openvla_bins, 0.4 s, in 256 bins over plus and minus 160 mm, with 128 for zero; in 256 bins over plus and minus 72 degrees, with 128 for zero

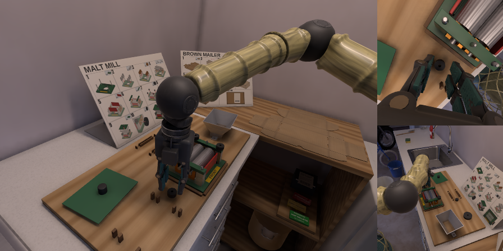R -40 143 517, -8 86 50, 98 17 -14, 36. Base. Camera 1363, 9 -86 -50

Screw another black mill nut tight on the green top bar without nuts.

127 131 130 128 128 128 82 128 128 128
